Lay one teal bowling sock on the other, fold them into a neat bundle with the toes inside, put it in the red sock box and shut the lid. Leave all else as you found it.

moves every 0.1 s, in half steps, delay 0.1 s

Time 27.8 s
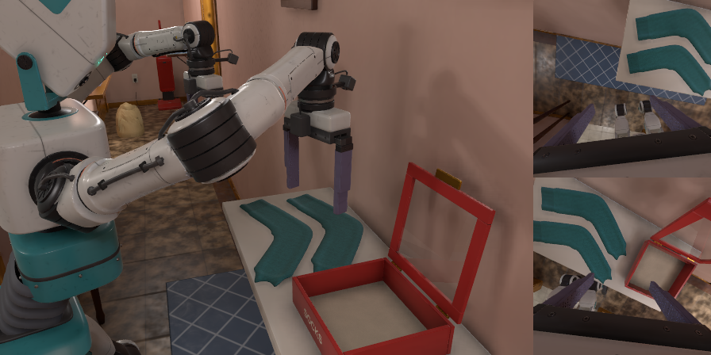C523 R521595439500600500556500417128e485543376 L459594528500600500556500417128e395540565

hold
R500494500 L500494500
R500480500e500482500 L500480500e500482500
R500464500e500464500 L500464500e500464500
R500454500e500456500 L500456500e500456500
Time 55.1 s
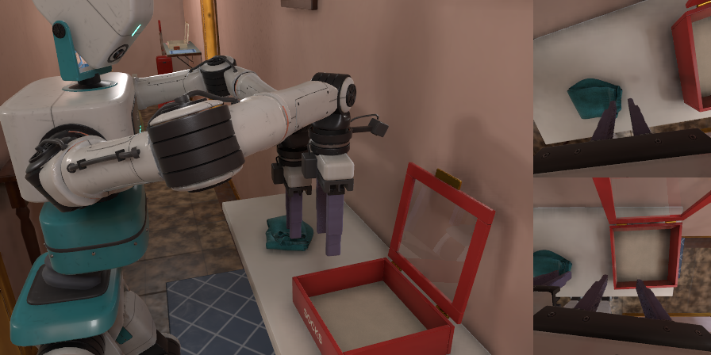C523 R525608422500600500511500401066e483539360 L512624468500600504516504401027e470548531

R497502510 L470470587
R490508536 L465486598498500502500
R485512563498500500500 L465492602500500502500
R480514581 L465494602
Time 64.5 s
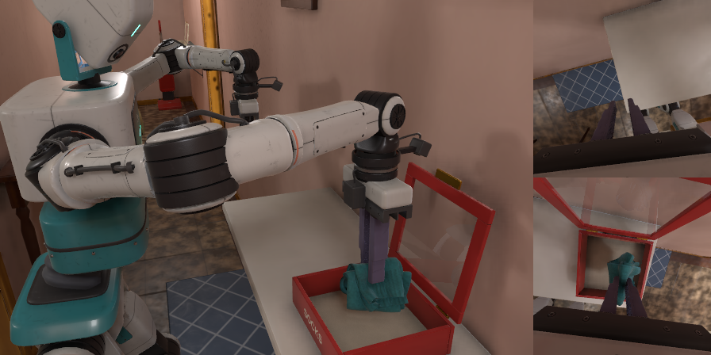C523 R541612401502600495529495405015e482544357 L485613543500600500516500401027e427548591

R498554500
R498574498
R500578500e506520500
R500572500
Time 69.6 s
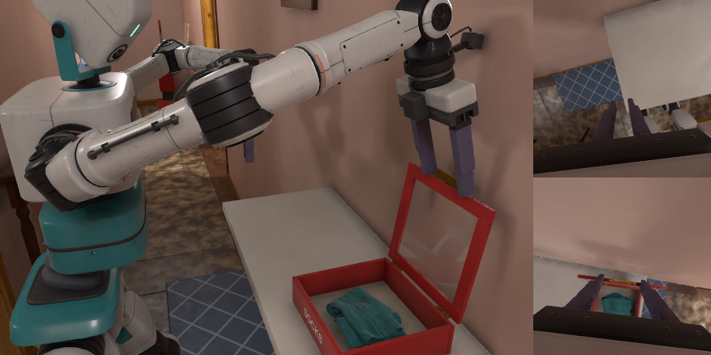C523 R573578418527596508529500404084e491534380 L485613543500600500516500401027e427548591

R504498500
R502500502
hold
hold
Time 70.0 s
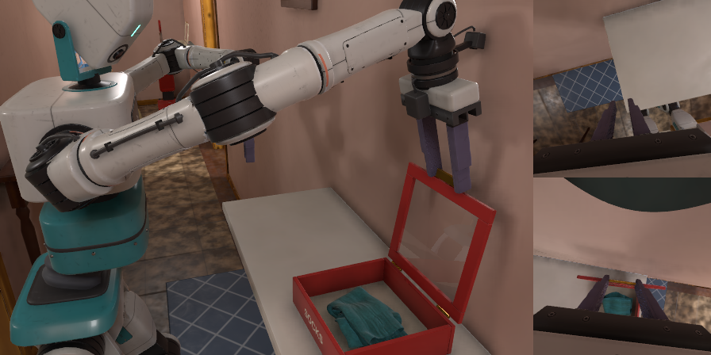C523 R574578418526596508529500404060e491534381 L485613543500600500516500401027e427548591

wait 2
R490498497
R478496495500498500500
R464496490498498504500
R453496486
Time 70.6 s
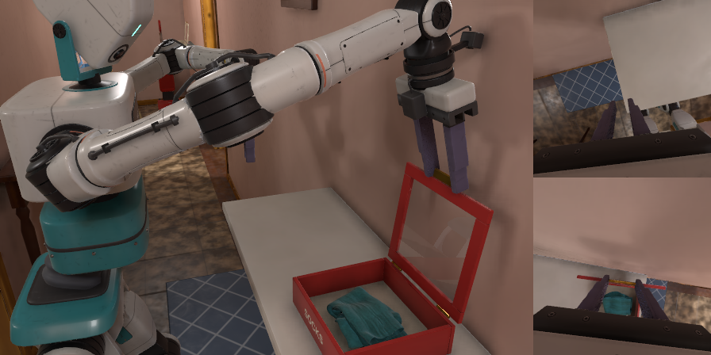C523 R572578417527596508529500404060e490533377 L485613543500600500516500401027e427548591

R443500483498500506500
R433504481498500506500e469494450
R431508480498500506500
R431514480498500508500
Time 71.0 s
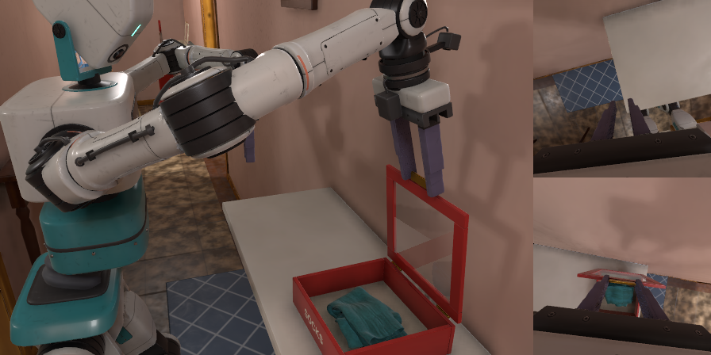C523 R558578413524597507530500404060e482533364 L485613543500600500516500401027e427548591

R433518481498500508500
R435524481498500508500
R437528481498500508500
R439532483498500508500
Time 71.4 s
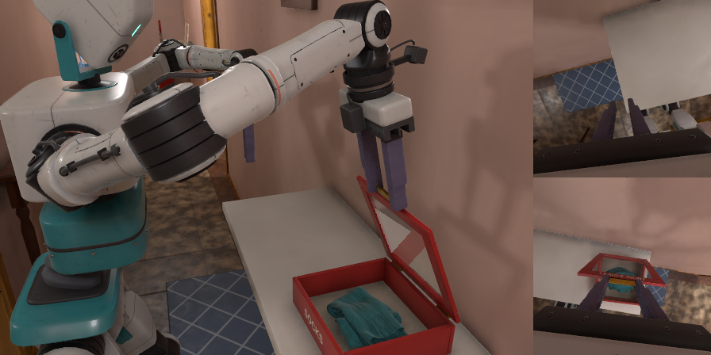C523 R543582408520598506530500405060e476537354 L485613543500600500516500401027e427548591

R443536483498500506500
R445542483498500506500e474520469
R447546485498500508500e475522471
R451552485498500508500e479524475
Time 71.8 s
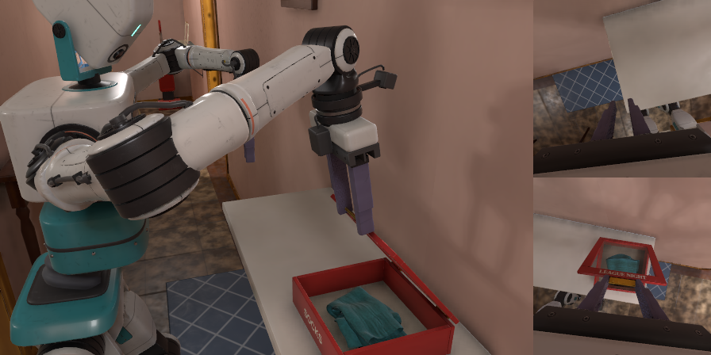C523 R532590405517598505530500404060e471541348 L485613543500600500516500401027e427548591

R455556486498500508500
R461560488498500508500
R465564488497500510500
R470566490497500510500
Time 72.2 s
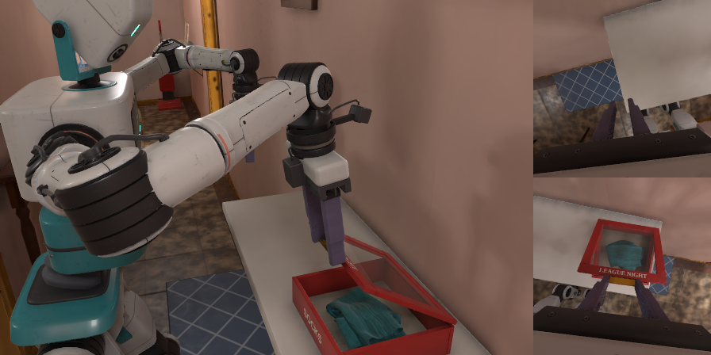C523 R521603401513599504529500404060e465549341 L485613543500600500516500401027e427548591

R476568493498498508500
R480568493
R486564495500500506500
R490556495498500506500
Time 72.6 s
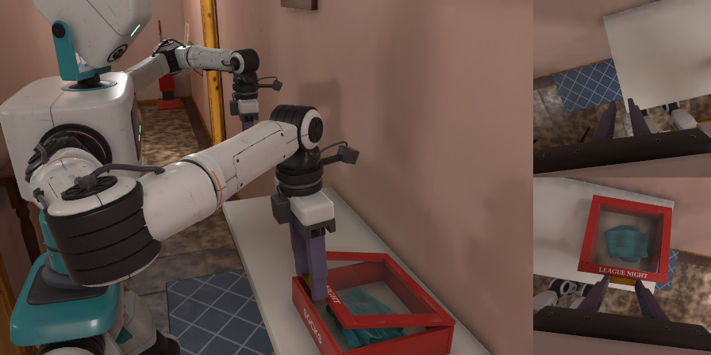C523 R515618400509600503530500404060e463554339 L485613543500600500516500401027e427548591

R492548498e504504502
R494540498500500504500e502498502
R498528500e504502502 Le498494500
R500500500500500500500
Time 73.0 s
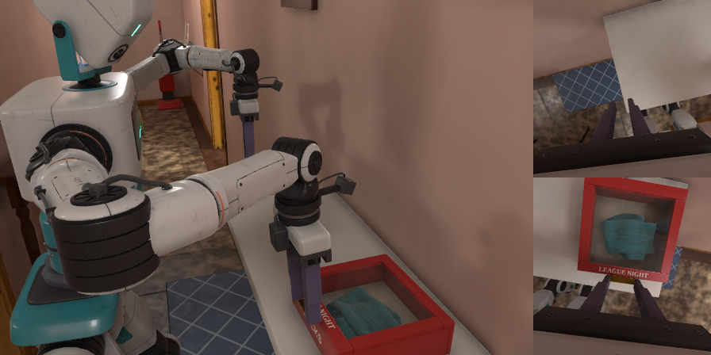C523 R514626399506600502530500404055e464554339 L484613543500600500516500401027e427547591

hold
hold
hold
hold
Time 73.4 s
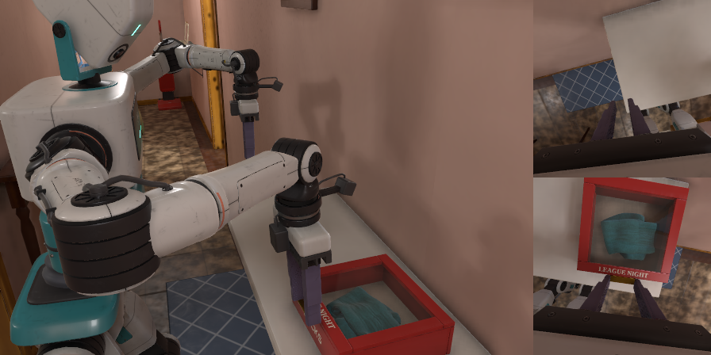C523 R514626399506600502530500404055e464554339 L485613543500600500516500401027e427547591

R500500500500500500529
hold
hold
hold
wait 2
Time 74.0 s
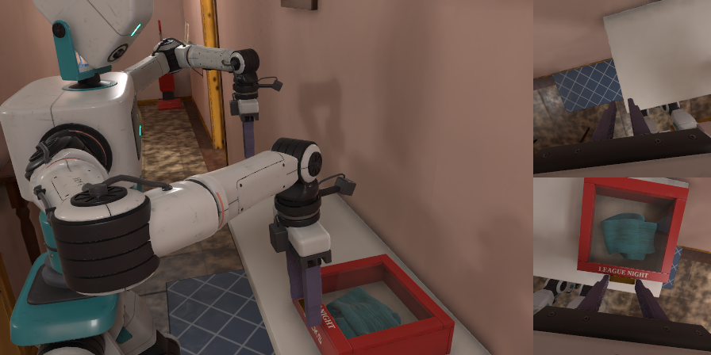C523 R514626399506600502530500404082e464554339 L485613543500600500516500401027e427547591

R500498500
R498476500
R496446498
R492420498
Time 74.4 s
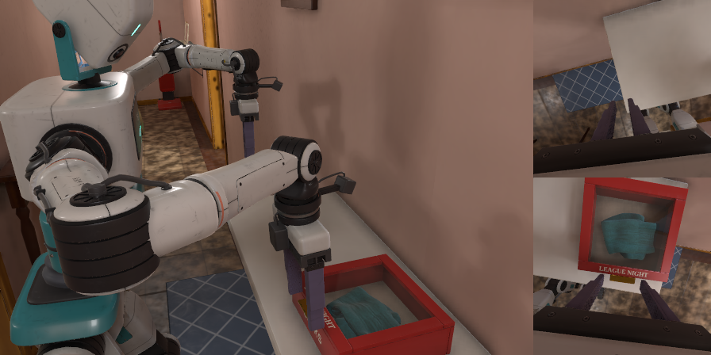C523 R514623399506600502530500404084e463554339 L485613543500600500516500401027e427547591

R492404498
R492410498e498474504
R492428498e500474506
R496456498
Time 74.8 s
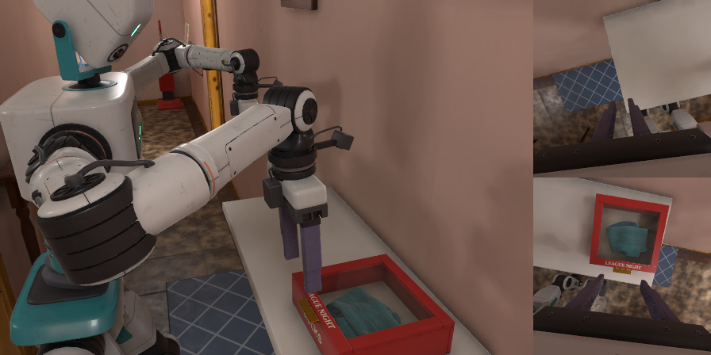C523 R512605399506600502530500404084e462550339 L485613543500600500516500401027e427547591

hold
R500500500
hold
hold
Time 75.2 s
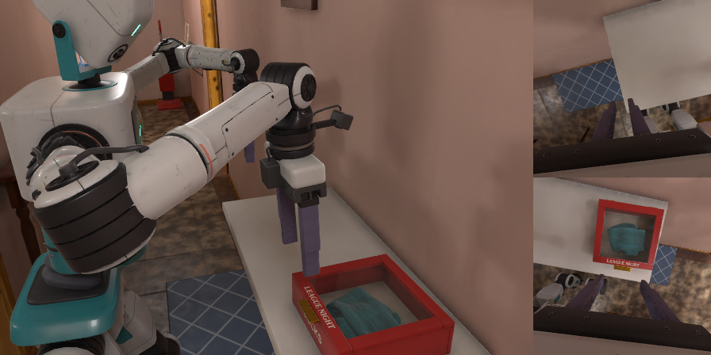C523 R512600398506600502530500404084e462548339 L485613543500600500516500401027e427547591

R500500500
hold
hold
hold
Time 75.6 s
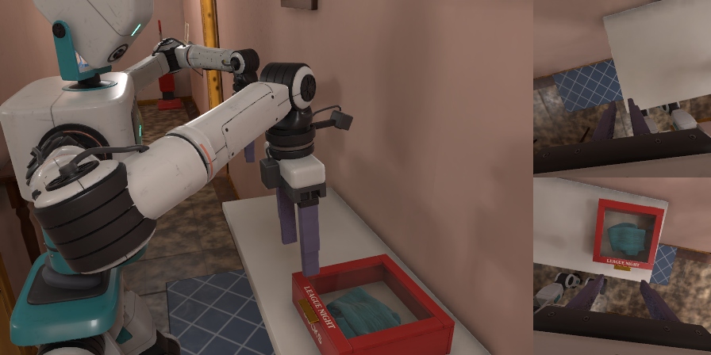C523 R511600398506600502530500404084e462548339 L485613543500600500516500401027e427547591

hold
hold
hold
hold
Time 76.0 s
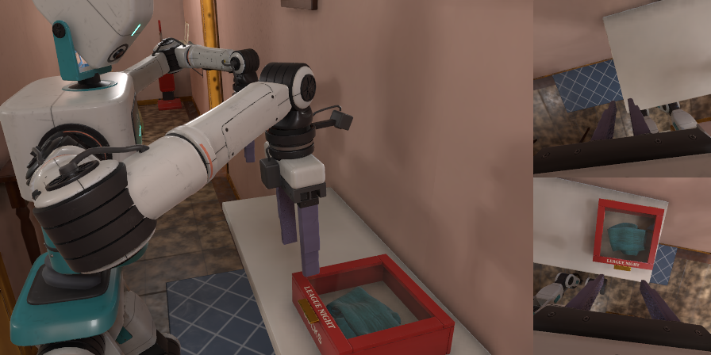C523 R511600398506600502530500404084e462548339 L485613543500600500516500401027e427547591

done
